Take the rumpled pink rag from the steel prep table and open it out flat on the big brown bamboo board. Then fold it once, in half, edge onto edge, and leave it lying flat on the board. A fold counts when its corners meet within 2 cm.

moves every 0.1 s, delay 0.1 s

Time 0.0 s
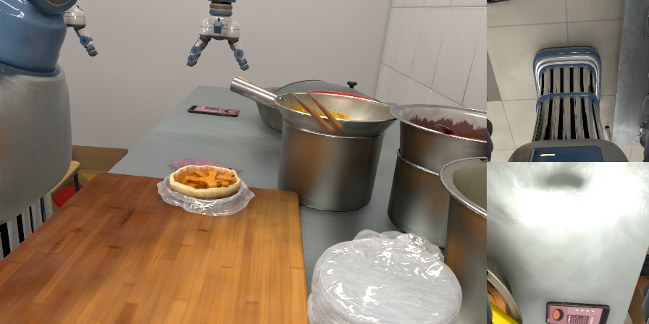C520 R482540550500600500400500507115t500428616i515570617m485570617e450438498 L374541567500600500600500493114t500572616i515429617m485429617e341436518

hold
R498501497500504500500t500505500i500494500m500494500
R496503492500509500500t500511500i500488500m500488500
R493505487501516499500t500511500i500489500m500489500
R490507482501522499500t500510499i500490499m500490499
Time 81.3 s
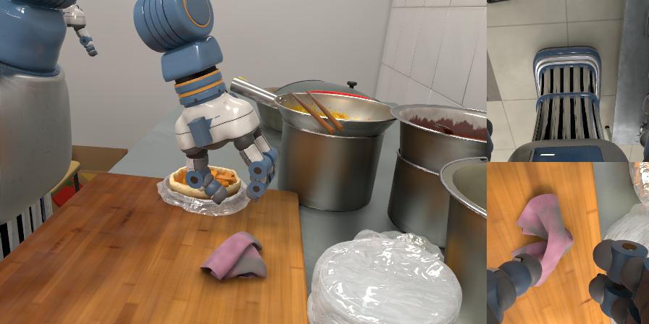C520 R500558381537593498588464468041t500467617i516530618m485530618e472452436 L374541567500600500600500493114t500572616i515429617m485429617e341436518

R498492504513498517500
R498494503511498515500t500498500
R498496503508499512500
R499497502504499507500
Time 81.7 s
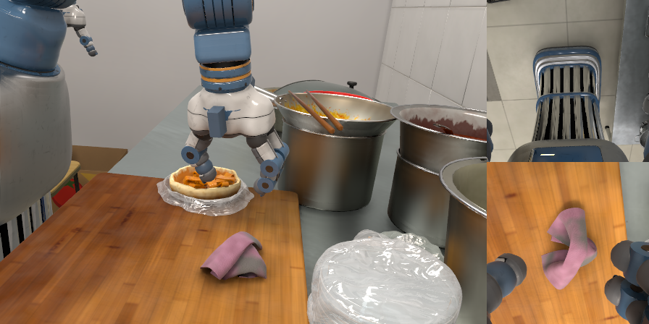C520 R499554382513598516594493467058t500459616i516539618m485540617e475458435 L374541567500600500600500493114t500572616i515429617m485429617e341436518

hold
hold
hold
R500501499500506500500t500502500i500498500m500498500
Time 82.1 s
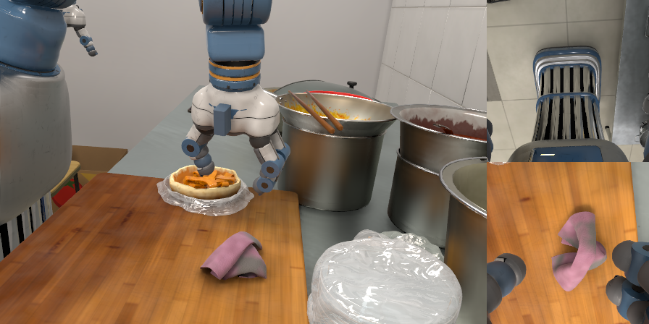C520 R499554383506598519595500468059t500458616i516540617m485541617e476459435 L374541567500600500600500493114t500572616i515429617m485429617e341436518

R500502498500513501500t500505500i500496500m500495500
R501503497499521503500
R501503497499529504500t500503500i500498500m500498500
R501504496498537505500i500498500m500498500
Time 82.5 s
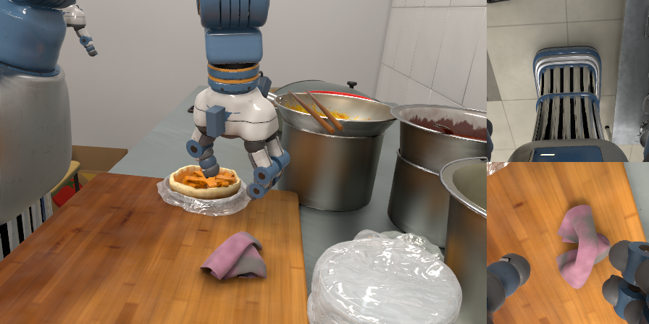C520 R499555382508598517584503445053t500462616i516537618m485537617e476460435 L374541566500600500600500493114t500572616i515429617m485429617e341436518

R502505495498543505500t500503500i500497500m500498500
R501506495498546506500t500501500i500499500
R501506494498546506500m500499500
R502505494497546506500t500499500
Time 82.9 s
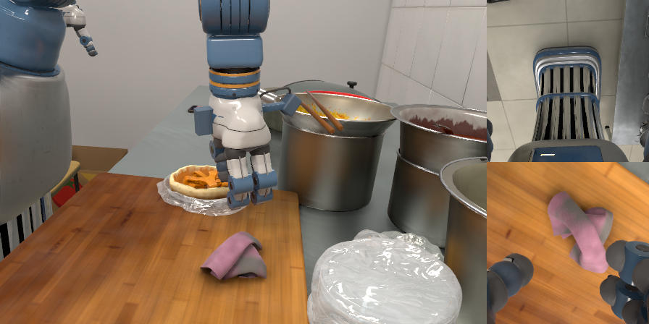C520 R500557380508599508532505405049t500464616i516536617m485536617e478463439 L374541567500600500600500493114t500572616i515429617m485429617e341436518

R502505495497544506500e510516511
R502505496498539505500
R501504496499532504500
R501503497499523503500
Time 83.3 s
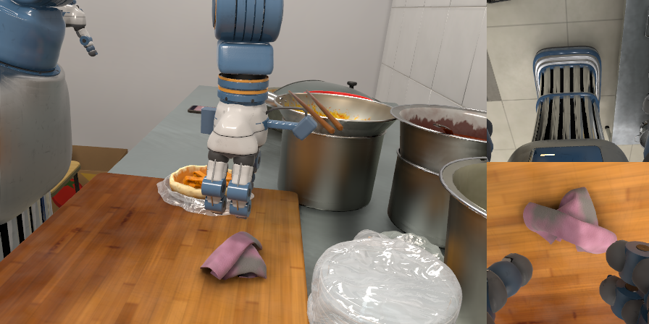C520 R501559378502600501469502405050t500463616i516536617m485536617e482469443 L374541567500600500600500493114t500572616i515429617m485429617e341436518

R500502498499515502500
hold
R500500500500502500500
hold
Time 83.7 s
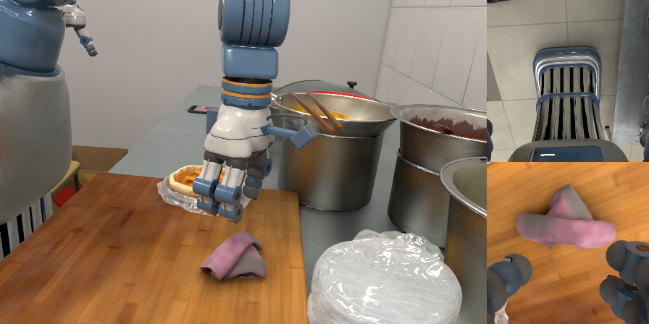C520 R501560377500600500452500412050t500463616i516536617m485536617e483471444 L374541567500600500600500493114t500572616i515429617m485429617e341436518

hold
R500500500500505500500
R501501500500511500500
R501503500500518500500
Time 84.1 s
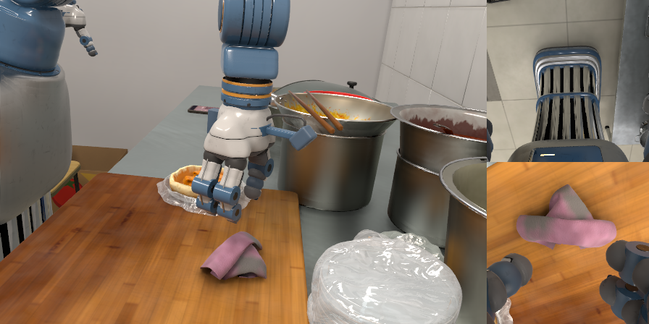C520 R501560377500600500447500415050t500463616i516536617m485536617e483472444 L374541567500600500600500493114t500572616i515429617m485429617e341436518

R502504499500526500500
R502506499500534500500
R502507500500539500500
R503507500500542500500e504513505
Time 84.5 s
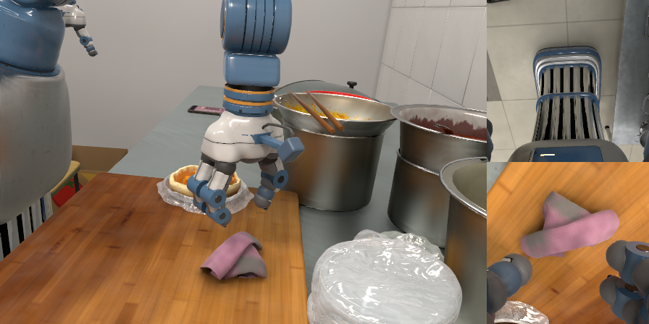C520 R502563377500600500415500447050t500463616i516536617m485536617e484475444 L374541566500600500600500493114t500572616i515429617m485429617e341436518

R503507500500543500500e504514505
R503506500500542500500e503511503
R503506499500540500500e502509502
R502506499500535500500e502509502
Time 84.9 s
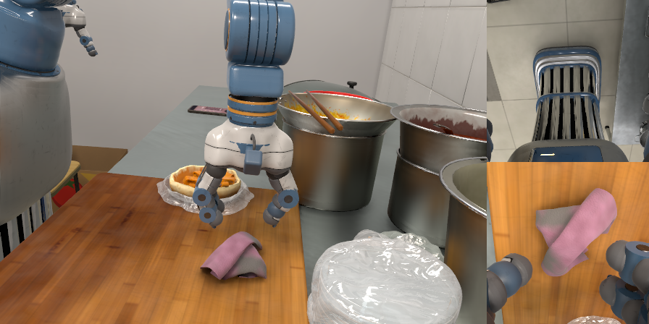C520 R503565377500600500400500509050t500463616i516536617m485536617e486480446 L374541567500600500600500493114t500572616i515429617m485429617e341436518

R502505500500529500500
R501503500500520500500
R501502500500513500500
hold
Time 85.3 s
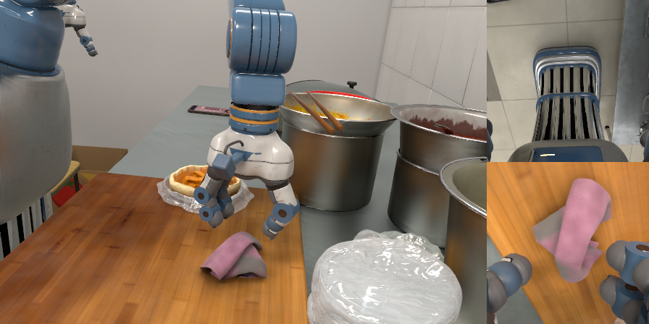C520 R504568377500600500411500546050t500463616i516536617m485536617e487483446 L374541567500600500600500493114t500572616i515429617m485429617e341436518

hold
R500499500500500500500
hold
R499500500499500499500t500503500i500497500m500498500
R498501500497500495500t500509500i500491500m500492500
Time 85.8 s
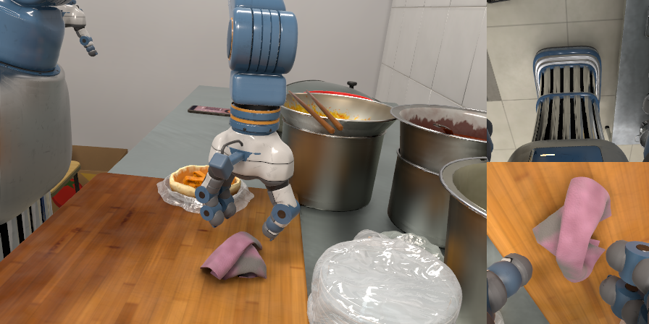C520 R504568377500600500413500549050t500463616i516536617m485536617e487483446 L374541567500600500600500493114t500572616i515429617m485429617e341436518

R497502502495500491500t500512500i500488500m500488500
R495502503492501487500t500509500i500491500m500491500
R494503503491501484500t500504499i500497499m500497499e498484511
R494503503491501484500t500502500i500497500m500498500
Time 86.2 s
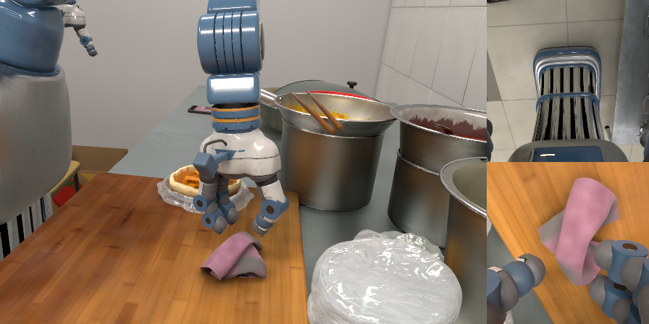C520 R502569378517598491415519549031t500473616i516526618m485527617e486478449 L374541567500600500600500493114t500572616i515429617m485429617e341436518

R494503503491501484500t500502500i500499500
R494503504490500484500t500505498i500496499m500496499
R494504503490500484500t500502500i500498500m500498500
R496504502491501484500t500502500
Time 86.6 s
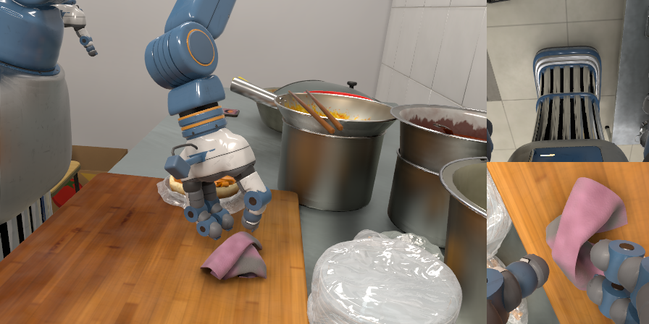C520 R499570380540589477423546545026t500476615i516524617m485525617e486474452 L374541566500600500600500493114t500572616i515429617m485429617e341436518

R497504501491501485500t500504499i500497499m500497499
R499504499493500490500t500501500i500499500m500499500
R501505498497500495500t500499500m500499500
R504507497t500498501e502512500
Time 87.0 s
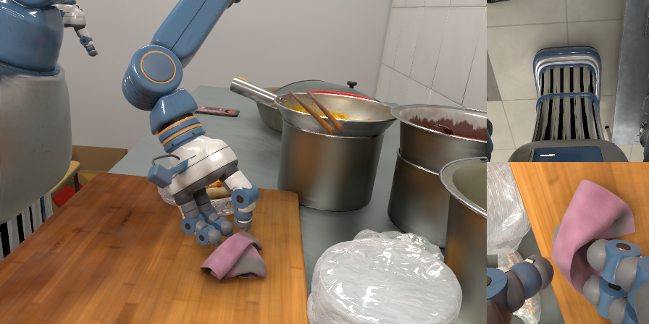C520 R498572380555577467434564539022t500478615i516522617m485523617e487481454 L374541567500600500600500493114t500572616i515429617m485429617e341436518

R506508496
R506508497
R506507497
R506507497
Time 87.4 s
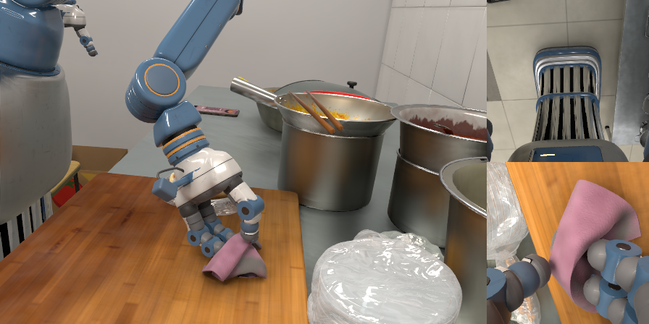C520 R501576378555577467434564539024t500476616i516523617m485523617e488485454 L374541567500600500600500493114t500572616i515429617m485429617e341436518

R504507496
R503504498
R501501499
R500500500
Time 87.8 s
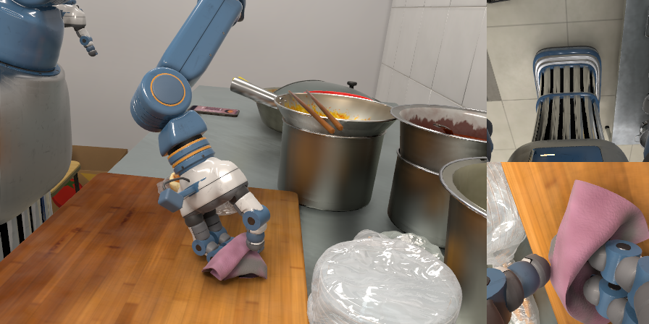C520 R502578377555577467434564539024t500476616i516523617m485523617e488488453 L374541566500600500600500493114t500572616i515429617m485429617e341436518

hold
Rt500503500i500497500m500498501
Rt500505500i500495500m500496500
R501500499t500505500m500496500
Rt500505500i500495500m500495500
Rt500506500i500495500m500495500
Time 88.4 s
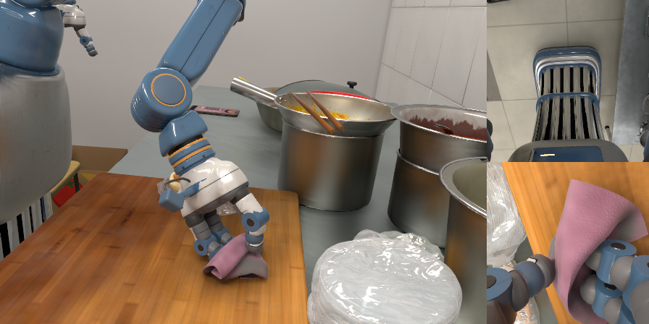C520 R503578377555577467434564539017t500480616i516519617m485520617e488488453 L374541567500600500600500493114t500572616i515429617m485429617e341436518

R500500500t500506500i500495500m500495500
Rt500506500i500494502m500495500
Rt500506499i500493502m500493502
Rt500506500i500492501m500493503
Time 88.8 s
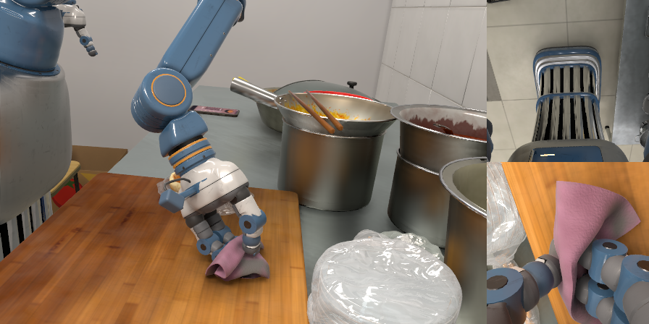C520 R503578377555577467434564539006t500486616i516515619m485515618e488488453 L374541567500600500600500493114t500572616i515429617m485429617e341436518

Rt500506500i500492499m500492501
Rt500505500m500493499
Rt500506500i500495498m500494498
Rm500494498
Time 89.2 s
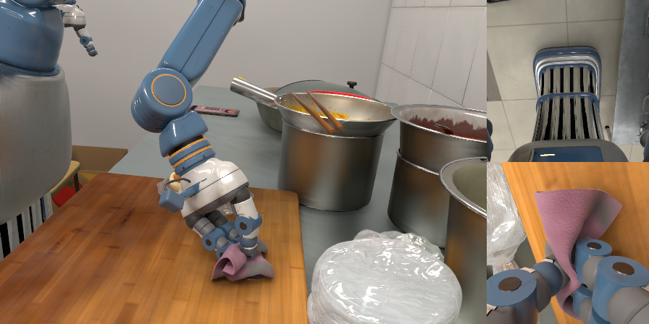C520 R503578377555577467434564539000t500491617i516509620m485510621e488488453 L374541567500600500600500493114t500572616i515429617m485429617e341436518

Rt500502499
Ri499496498
Rm500499500
Rt500503498i499500500
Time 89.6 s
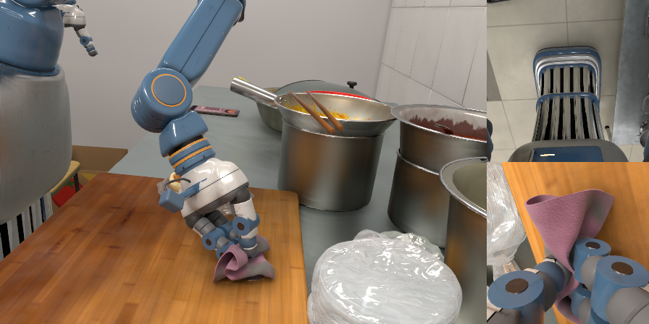C520 R503578377555577467434564539000t500491618i516509620m484509620e488488453 L374541567500600500600500493114t500572616i515429617m485429617e341436518

Rt500507496i499498499m500497498
Rt500510495i499496498m501494497
Rt500511494i499494497m501493497
hold
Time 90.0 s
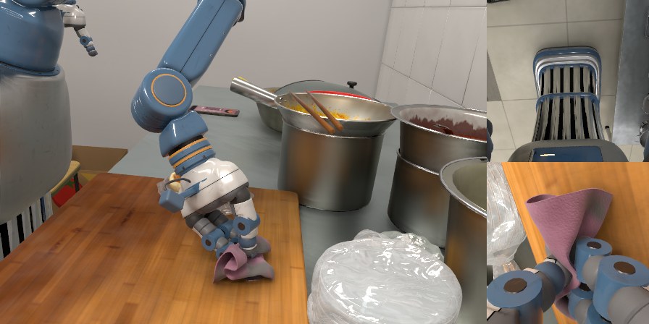C520 R503578377555577467434564539000t500492617i516509620m484509620e488488453 L374541567500600500600500493114t500572616i515429617m485429617e341436518

hold
R500494500
R500488500
R500485500
R499484500500500501500
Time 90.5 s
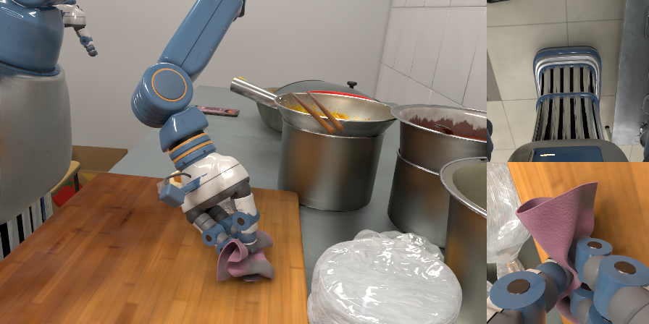C520 R503576377555577467434564539000t500493617i516509620m484510620e488485453 L374541567500600500600500493114t500572616i515429617m485429617e341436518

R500484500503500504500
R501485500506500509500
R501485499507500512500
R500484499508500514500e492476496
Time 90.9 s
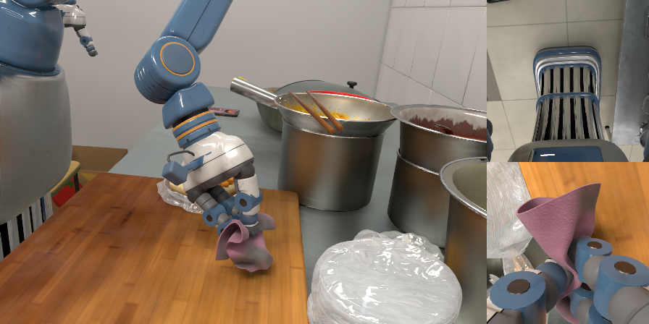C520 R503569377550582471430558542000t500493617i516509620m484510620e486476453 L374541567500600500600500493114t500572616i515429617m485429617e341436518

R500484499509500514500
R500484500508500514500
R500486499507500513500
R500490500506500510500
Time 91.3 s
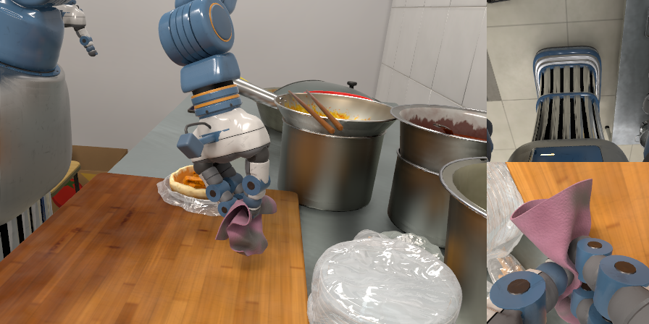C520 R503562377532593481420537548000t500493617i516509620m484510620e483467451 L374541567500600500600500493114t500572616i515429617m485429617e341436518

R500495500504500506500
hold
hold
hold
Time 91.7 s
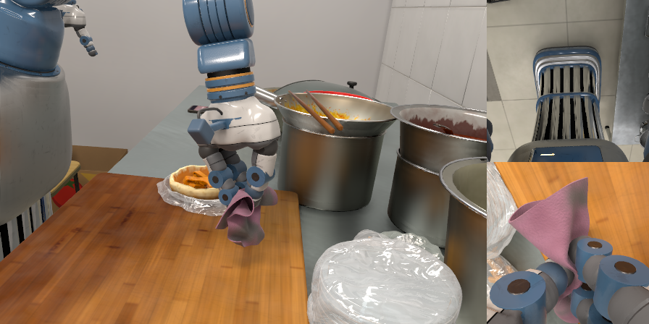C520 R503559377522597487417525550000t500493617i516509620m484510620e483467450 L374541567500600500600500493114t500572616i515429617m485429617e341436518

R501501501498498495500
R502503502495496489500
R502504503494495486500
R502505503493494484500
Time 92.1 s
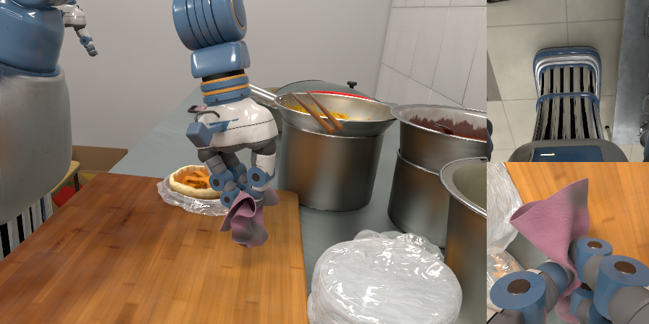C520 R504560377530594484418534546000t500493617i516509620m484510620e482466450 L374541567500600500600500493114t500572616i515429617m485429617e341436518

R502505503493493483500
R503505503493493483500e505513497
R503505502492494483500e507519497
R503505502492494483500e507522495
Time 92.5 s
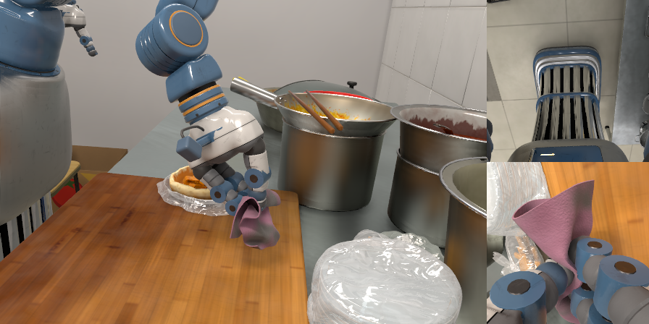C520 R505562379554581480426558534000t500493617i516509620m484510620e483467448 L374541566500600500600500493114t500572616i515429617m485429617e341436518

R502505502492494483500e507525493
R501505502493494484500e506527491
R499507501494495486500
R497510502496497489500
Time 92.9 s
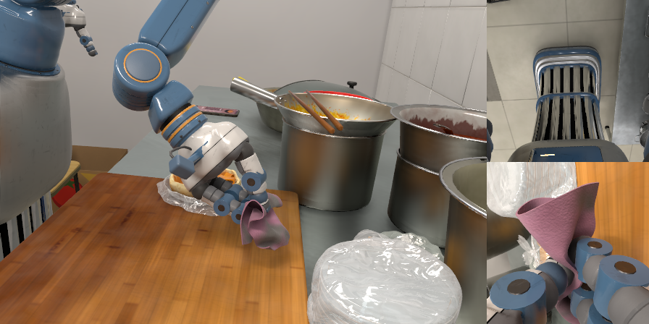C520 R505564380575562477441578520000t500493617i516509620m484510620e486478445 L374541567500600500600500493114t500572616i515429617m485429617e341436518

R493511502497499492500
R490512502498499495500
R488511502
R486509501501500500500
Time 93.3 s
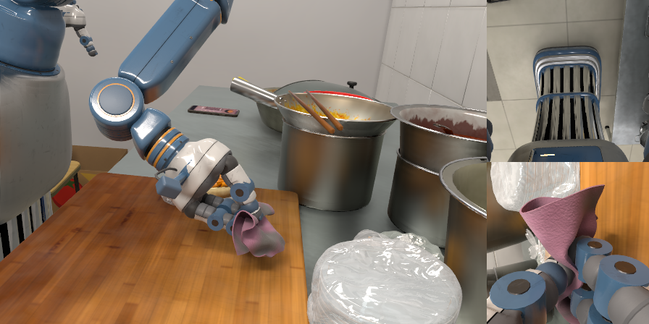C520 R503569381583551476451586513000t500493617i516509620m484510620e486488441 L374541567500600500600500493114t500572616i515429617m485429617e341436518

R485507502501500502500
R484506502501500503500
R485505501
R487505501501500502500
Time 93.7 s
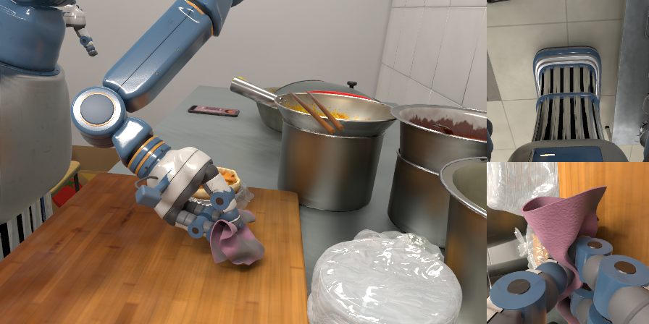C520 R496573382582553477449585514000t500493617i516509620m484510620e486491439 L374541567500600500600500493114t500572616i515429617m485429617e341436518

R493503501
hold
R500500500
hold
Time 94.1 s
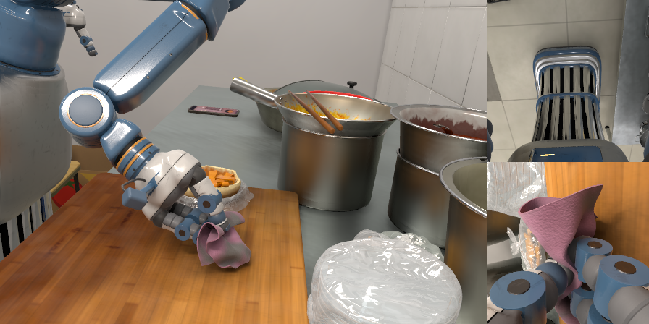C520 R493574382581555478448584515000t500493617i516509620m484510620e486492438 L374541567500600500600500493114t500572616i515429617m485429617e341436518

hold
R495502500500500501500
R490504501500500502500
R488505501501500503500
R488505501501500503500e500506499
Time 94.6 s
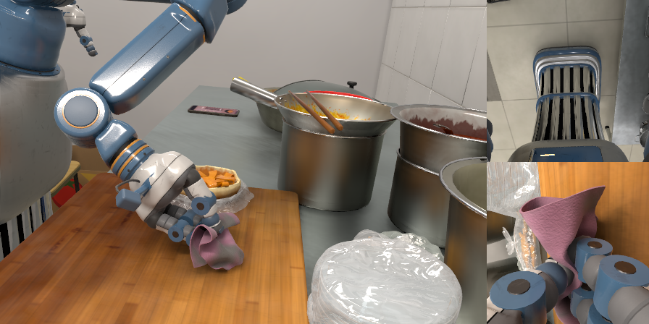C520 R490575382580556478446583515000t500493617i516509620m484510620e486493437 L374541567500600500600500493114t500572616i515429617m485429617e341436518

R488505502501500503500e500507500
R488505502501500503500
R488504501501500502500
R488503501501500502500
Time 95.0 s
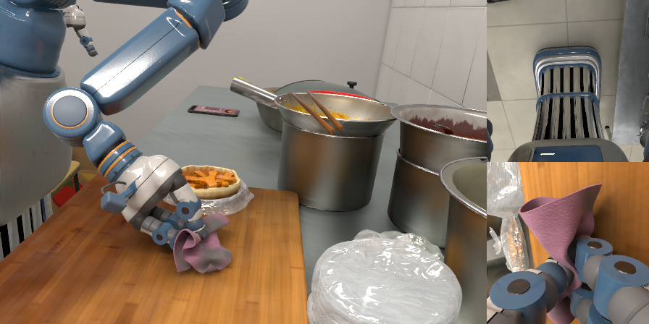C520 R484578383577560478442580516000t500493617i516509620m484510620e486496437 L374541567500600500600500493114t500572616i515429617m485429617e341437518

R489503502501500503500
R489503502501500503500
R489503501501500503500
R489503501500500503500
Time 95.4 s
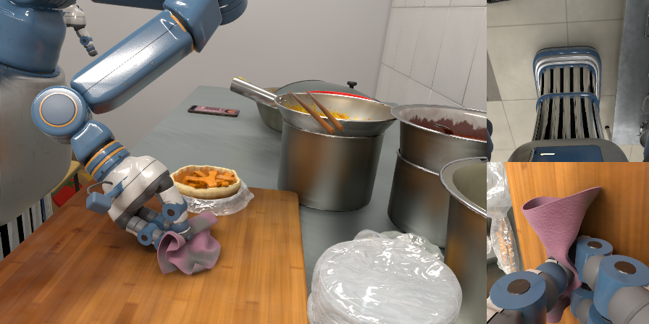C520 R479579384574564479439577518000t500493617i516509620m484510620e485497435 L374541567500600500600500493114t500572616i515429617m485429617e341437518

R489502501500500503500
R490502501501500503500
hold
hold
